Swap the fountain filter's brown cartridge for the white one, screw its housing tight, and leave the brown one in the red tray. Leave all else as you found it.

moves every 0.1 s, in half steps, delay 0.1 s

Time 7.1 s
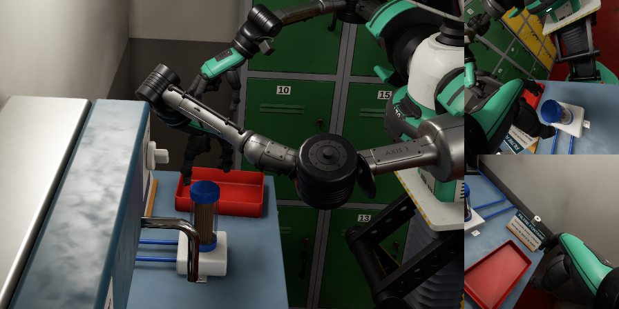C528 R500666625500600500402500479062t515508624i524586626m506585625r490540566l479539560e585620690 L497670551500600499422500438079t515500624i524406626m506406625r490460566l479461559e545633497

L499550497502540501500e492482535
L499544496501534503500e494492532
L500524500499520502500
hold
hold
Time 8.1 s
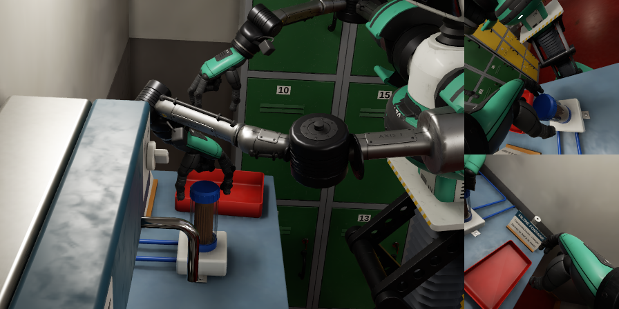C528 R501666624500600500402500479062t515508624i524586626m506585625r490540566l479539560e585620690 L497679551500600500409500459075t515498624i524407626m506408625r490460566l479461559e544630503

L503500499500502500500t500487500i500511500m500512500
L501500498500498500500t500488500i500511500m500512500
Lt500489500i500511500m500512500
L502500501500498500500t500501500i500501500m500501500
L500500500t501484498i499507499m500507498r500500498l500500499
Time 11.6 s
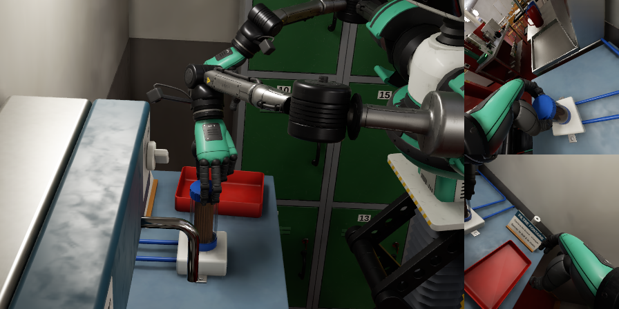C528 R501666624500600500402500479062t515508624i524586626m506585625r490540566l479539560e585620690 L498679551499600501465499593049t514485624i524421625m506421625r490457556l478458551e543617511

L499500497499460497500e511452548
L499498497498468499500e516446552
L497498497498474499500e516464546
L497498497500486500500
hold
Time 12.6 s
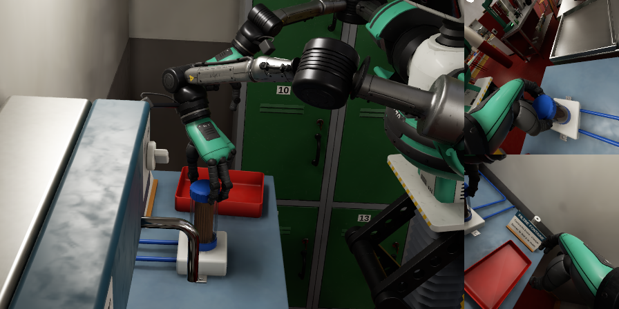C528 R501666624500600500402500479062t515508624i524586626m506585625r490540566l479539560e585620690 L498679551499600501435499576049t515486624i524421625m506421625r490457556l478458551e546605524

hold
Lt505465491i498517497m500517496
L497498497499502497500t501489499i499505500m500505499
L497498495499504497500t500501500i500499500m500499500
L497498497499504497500t500501500i500499500m500499500e499508496
L497498497500510500500t501501500i500498500m500498500e495506490
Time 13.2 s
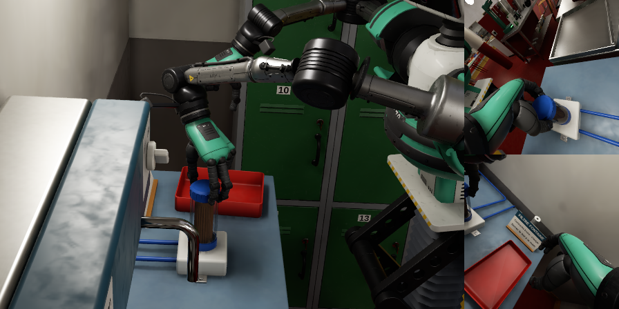C528 R501666624500600500402500479062t515508624i524586626m506585625r490540566l479539560e585620690 L498679551500600500436500577054t514489624i523420626m505420625r490457556l478458551e545606524

L499498497500528500500t501501500i500498500m500498500e496500480
L501498498500552500500t501505500i500494500m500494500r500501502l500501501e496494469
L504502499499582497500t500509499i500491500m501491500r500502504l500502504e493500451
L504502501499604497500t500507500i500494500m501494500r500503505l501503504e493508428
L499498502500614500500t500502500i500499500m501499500r500501506l501501505e497496423
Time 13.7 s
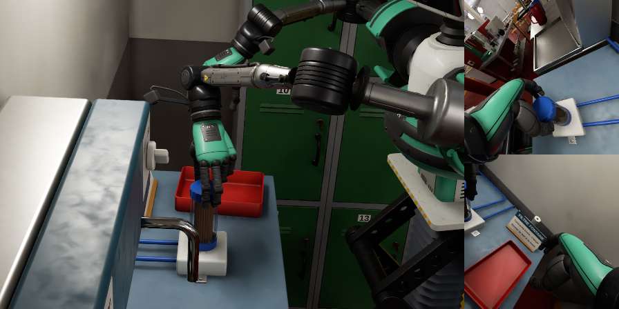C528 R501666624500600500402500479062t515508624i524586626m506585625r490540566l479539560e585620690 L498679550501600500490500599070t515496624i523411626m506411626r490459559l478460554e544607512

L497494501501614503500t500498501
L502498501500614500500t500497500r500500504l500500503
L502500501500614500500
L503500499500614500500r500500502l500500502
L503500499500614500500t500499500
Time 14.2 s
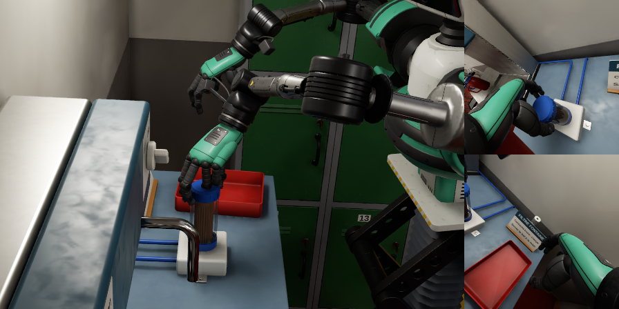C528 R501666624500600500402500479062t515508624i524586626m506585625r490540566l479539560e585620690 L497678550500600500576500565066t515494624i523413626m506412626r490460565l478461558e546601495

L503500499501614498500r500500501e535494408
L501500498503612499500e540496414
L501502498503604499500
L501500498502598501500
L501502498503586499500
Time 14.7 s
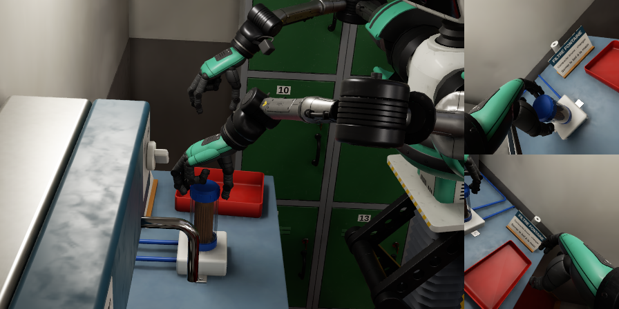C528 R501666624500600500402500479062t515508624i524586626m506585625r490540566l479539560e585620690 L498678551500600499592499460066t515493624i523413626m506412626r490460566l478460559e557600470

L496500499503574499500
L496500499503568499500
L497500501503568499500e501556479
L498500499503570499500e494580485
L499502497501574498500
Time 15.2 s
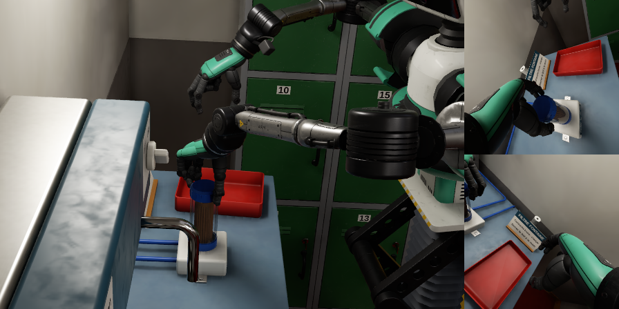C528 R501666624500600500402500479062t515508624i524586626m506585625r490540566l479539560e585620690 L498678551500600500553500415066t515493624i523413626m506412626r490460566l478460559e558607465

L499502497500580500500
L500502500500594500500
L499500502500606500500e457536570
L499500502500612500500
L499500502500612500500
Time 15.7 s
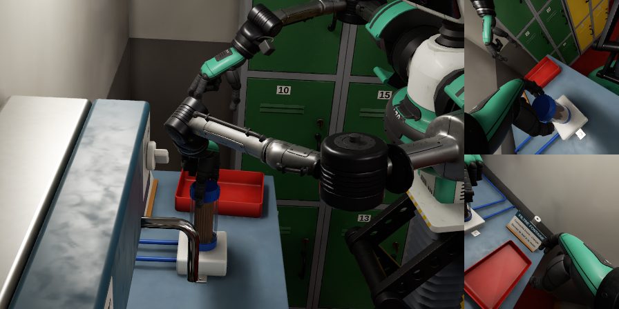C528 R500666624500600500402500479062t515508624i524586626m506585625r490540566l479539560e585620690 L497678550499600500461500408066t515493624i523413626m506412626r490460566l478460559e549624478

L501500503499600497500e462502612
L501500503498584499500
L500498500497564501500
L501498498496544501500
L499498497496524501500
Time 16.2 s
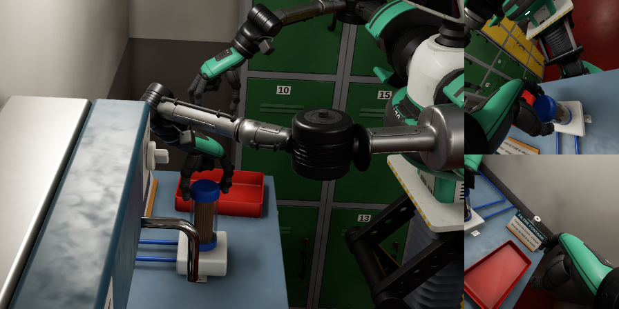C528 R500666624500600500402500479062t515508624i524586626m506585625r490540566l479539560e585620690 L498678551500600501411501455066t515493624i523413626m506412626r490460566l478460559e543624500

L498500499497508501500
hold
hold
L502500501500498500500t500497500i500502500m500504500
L502500501500492500500t500491500i500508500m500510500
L501500498500472500500t500489500i500510500m500512500
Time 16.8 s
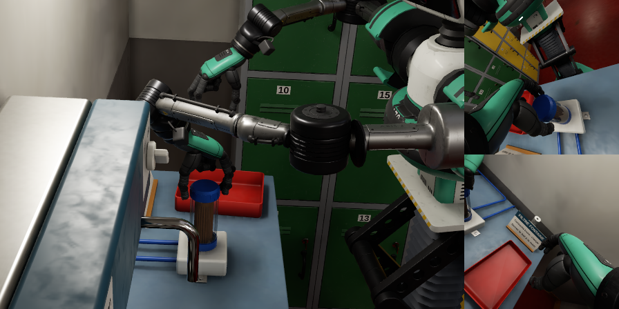C528 R500666624500600500402500479062t515508624i524586626m506585625r490540566l479539560e585620690 L498679551500600500410500457063t515492624i523414626m506415626r490460566l478460559e543624501

L499498497500448500500t500489500i500511500m500512500e509496442
L501498498500420500500t501500500i500500499m500501500
L501500498499398502500t502483498i499507499m500509497r500500499l501500499
L501500496502390501500t504465491i498516497m499517494r500500497l500500497e540490387
L501498498502388501500t505453485i498523496m499523492l501500497
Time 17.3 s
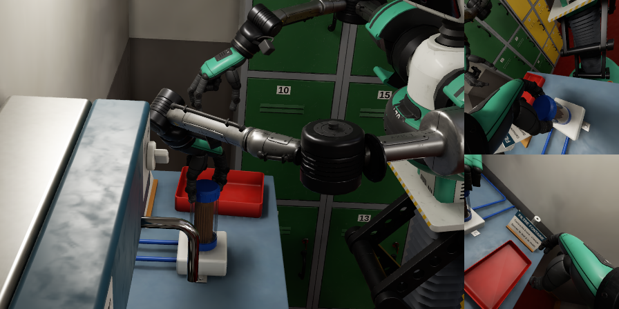C528 R500666624500600500402500479062t515508624i524586626m506585625r490540566l479539560e585620690 L498679551500600499455499411051t514487625i524420625m507421626r490460565l479460559e549623478

L501498498502390501500r500500497
L503496499502394501500t506454483i498526494m500526491r500500497l501499498e539444441
L503498499501408503500l500500498
L503498499501422503500r500500497l500500498e519426487
L504496499502430501500r500500497l500500498
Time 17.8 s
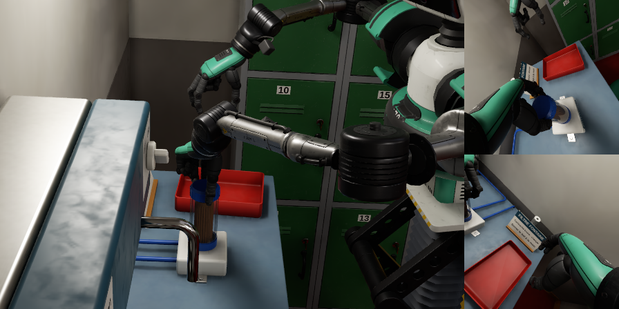C528 R500666624500600500402500479062t515508624i524586626m506585625r490540566l479539560e585620690 L497679550500600499545499410049t514485624i525421625m507421625r490460561l479460555e558609465

Re500500500 L504498501500430500500e504458508
Re499498502 L504498501500430500500r500499497l500499498e497498503
L504498501500428500500e492522504
L504496501500418500500
L503496503497402501500t507455483r499499499l500499499
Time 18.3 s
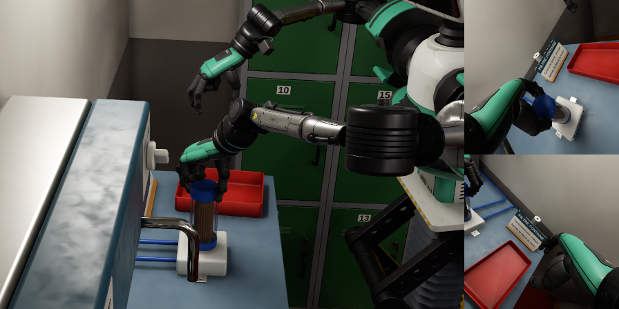C528 R500666624500600500402500479062t515508624i524586626m506585625r490540566l479539560e585620690 L497678550501600500587499450049t514485624i525421625m507421625r491459557l479459552e558607466

L503496503497392501500
L501496503499388502500e457498583
L501496503497388501500t507454483m498526491r500498499
L501496503497390501500
L499496502498390499500e472510596
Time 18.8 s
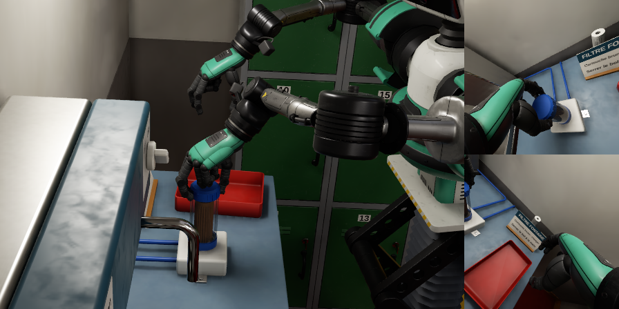C528 R501666624500600500402500479062t515508624i524586626m506585625r490540566l479539560e585620690 L498678550500600501590499544049t515485624i525421625m507421625r490458556l478458551e548608483

L499494502498388499500
L499494502497388501500e484518590
L499494502497388501500e492518580
L497494501497388501500
L497494501498390499500e500518568
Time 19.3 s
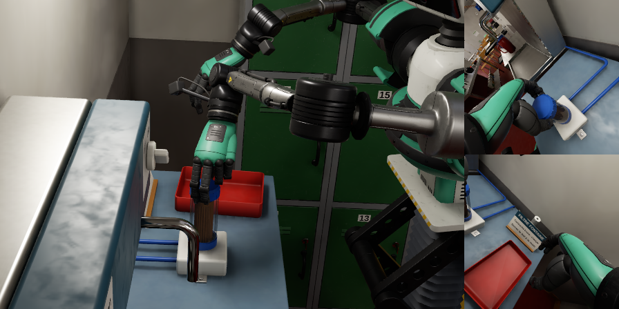C528 R500666624500600500402500479062t515508624i524586626m506585625r490540566l479539560e585620690 L498678551500600501499499600049t516485624i524421625m505422625r490457556l478458551e543615509

L498494499500412500500e502500551
L501496503498446499500e506474544
L500496500498466499500e514446545
L499494497499472502500e514444545
L499494497499474502500e512464540
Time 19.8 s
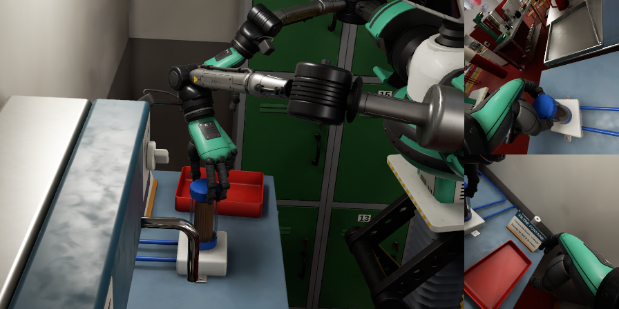C528 R500666624500600500402500479062t515508624i524586626m506585625r490540566l479539560e585620690 L498678551501600500445500583049t517485624i525421625m505422625r490457556l478458551e544610519

L497494497498482499500e509486530
Lt503454483i497526494
hold
hold
L500500500500500500500
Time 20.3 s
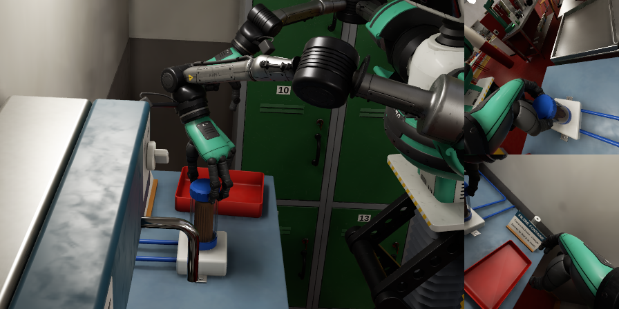C528 R500666624500600500402500479062t515508624i524586626m506585625r490540566l479539560e585620690 L498678551500600500434500575049t516485624i524421625m505422625r490457556l478458551e546605525

hold
hold
hold
L501496498498502499500t502466491i498518497m501518495
L499494497498504499500t500490499i499505500m500506499
L499494497500506500500t500501500i500499500m500499500e498500493
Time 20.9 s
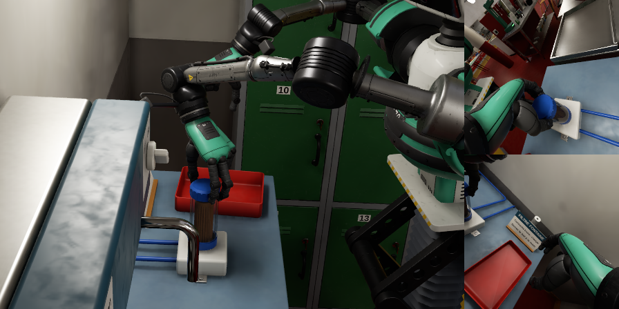C528 R500666624500600500402500479062t515508624i524586626m506585625r490540566l479539560e585620690 L498678551500600500435500576049t516485624i524421625m505422626r490457556l478458551e546605525

L499494497500510500500t500501500i500499500e496504488
L501496498500526500500t500501500i500499500m500499500e497496484
Re500502500 L502500501498548499500t500501500i500498500m500498500e496494475
L500500500500578500500t500506500i500494500m500494500r500501502l500501501e493496451
L502502501501602498500t499510499i500491500m501490499r500502504l500502504e491506427
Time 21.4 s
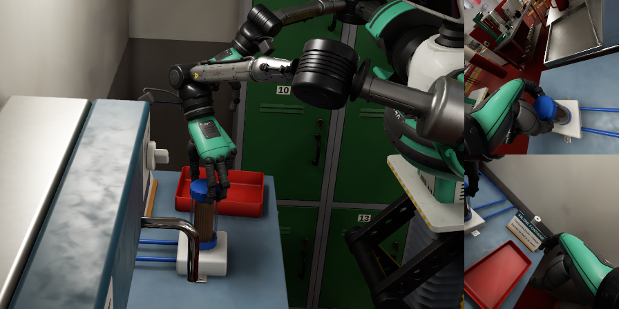C528 R500666624500600500402500479062t515508624i524586626m506585625r490540566l479539560e585620690 L498678551500600500452500588055t516489624i524418626m505419626r490457556l478458551e545605521

Re500504500 L502500501500614500500t499507500i500494500m501494500r500504505l501503504e495498420
L500498500502614501500t499501500i500499500m501499500r500502506l501501505
L500496500502614501500i500502500m501502500r500500504
L502500501500614500500t500497500r500499503l500500503
L502500501500614500500r500500502
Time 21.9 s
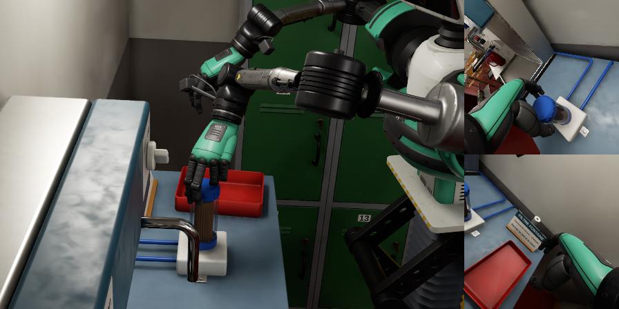C528 R500666624500600500402500479062t515508624i524586626m506585625r490540566l479539560e585620690 L497678551500600501549499587068t515496624i524412626m506412626r490460563l479461557e545601501

L503502499500614500500r500500502l500500502e528484410
L503502499500614500500r500500502
L501500498503612499500e539496410
L501502496503606499500
L501500498502598501500
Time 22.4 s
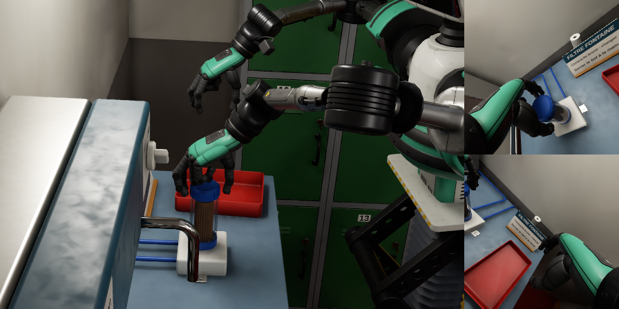C528 R501666624500600500402500479062t515508624i524586626m506585625r490540566l479539560e585620690 L498678551501600499599499489066t515494624i524413626m506413625r490460566l478461559e555598474

L499502497503588499500
L497502497503576499500e512512477
L496502499503568499500
L496500499503566499500e498558480
L498500499503570499500e493584483
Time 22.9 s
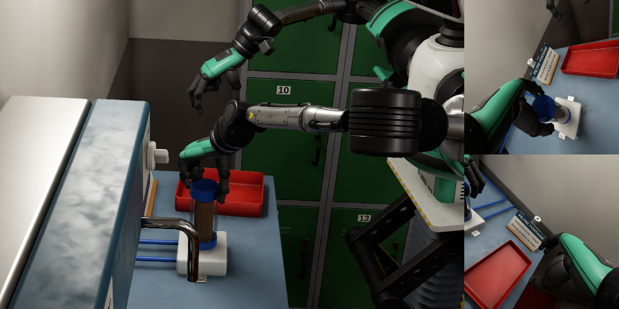C528 R500666624500600500402500479062t515508624i524586626m506585625r490540566l479539560e585620690 L498678551500600499569499428066t515494624i524413626m506413625r490460566l478461559e559601467

L499502497500574500500
L499502497500580500500
L498500499500594500500
L499502502501606498500
L501502503501612498500e452526591
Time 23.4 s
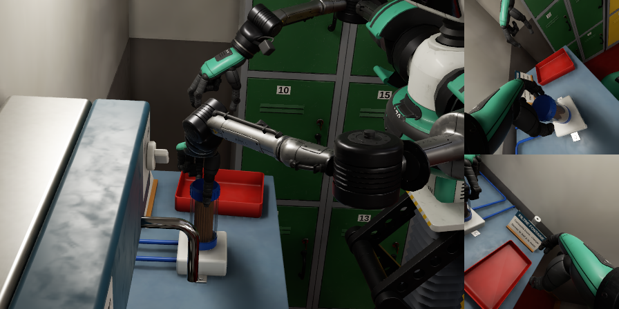C528 R501666624500600500402500479062t515508624i524586626m506585625r490540566l479539560e585620690 L497678550500600499492499400066t515494624i524413626m506413625r490460566l478461559e552622473

L501500503500612500500
L499498502498602499500
L500500500498586499500
L500500500497566501500e484492577
L501500498497546501500
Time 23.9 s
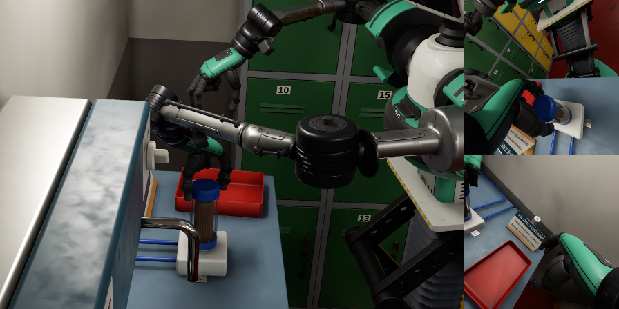C528 R500666624500600500402500479062t515508624i524586626m506585625r490540566l479539560e585620690 L498678551500600502417501444066t515494624i524413626m506413625r490460566l478461559e544624497

L501498498496524501500
hold
hold
Lt500499500i500499500
L500500500500498500500t500493500i500505500m500506500
